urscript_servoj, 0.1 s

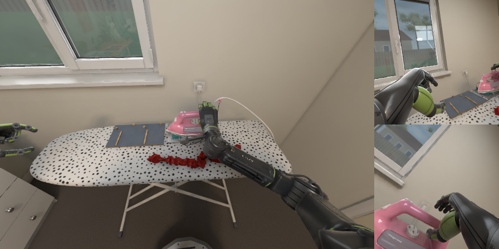R joints 37 30 -54 109 -33 -63 74, 600 -124 1022, 79 -4 -62, 61 -4 79, 56, tips 15 11 125, 21 82 126, 4 82 125, -12 83 122, -28 85 109. L joints -8 55 38 89 122 -64 -31, 438 467 1099, 43 -67 -61, -78 6 -62, 29, tips 15 -16 124, 15 -77 125, 6 -44 75, -10 -40 66, -21 -39 59. Torso joints 459. Base. Head -6 43. Camera 104 -6 1434, 73 -7 -68, -10 -100 0
servoj([0.6450, 0.5313, -0.9434, 1.9085, -0.5726, -1.0988, 1.2837]) # right
rq_move(106) # right
set_thumb([0.015, 0.011, 0.125]) # right
set_index([0.021, 0.082, 0.126]) # right
set_middle([0.004, 0.082, 0.125]) # right
set_ring([-0.012, 0.083, 0.122]) # right
set_little([-0.028, 0.085, 0.109]) # right
servoj([-0.1359, 0.9678, 0.6661, 1.5457, 2.1274, -1.1227, -0.5445]) # left
rq_move(178) # left
set_thumb([0.015, -0.016, 0.124]) # left
set_index([0.015, -0.077, 0.125]) # left
set_middle([0.006, -0.044, 0.075]) # left
set_ring([-0.010, -0.040, 0.066]) # left
set_little([-0.021, -0.039, 0.059]) # left
set_torso([0.459])
set_base([0.000, 0.000, 0.0000])
set_head([-0.0985, 0.7504])

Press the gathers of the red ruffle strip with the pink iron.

servoj([0.6647, 0.5171, -0.9585, 1.8255, -0.5912, -1.0499, 1.3304]) # right
rq_move(105) # right
set_index([0.021, 0.082, 0.125]) # right
set_middle([0.004, 0.083, 0.125]) # right
set_ring([-0.013, 0.083, 0.122]) # right
set_little([-0.027, 0.085, 0.109]) # right
servoj([-0.1321, 0.9711, 0.6632, 1.5438, 2.1282, -1.1221, -0.5429]) # left
rq_move(179) # left
set_thumb([0.015, -0.017, 0.124]) # left
set_ring([-0.010, -0.041, 0.066]) # left
set_head([-0.1004, 0.7496])
